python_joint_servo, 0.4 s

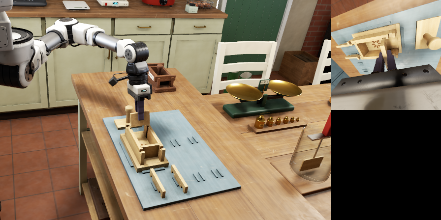R joints -54 92 83 127 82 80 113, 621 -118 125, 3 -24 -97, 12 96 -24, 9. Torso joints 627. Base. Camera 139 -1009 748, 48 72 -50, 87 -49 12
arm.servo_j([-0.940, 1.602, 1.457, 2.220, 1.435, 1.401, 1.974])
arm.gripper.move(0.009)
torso.move(0.627)
base.move(0.000, 0.000, 0.000)

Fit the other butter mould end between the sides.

arm.servo_j([-0.942, 1.595, 1.471, 2.230, 1.450, 1.392, 1.967])
arm.gripper.move(0.000)
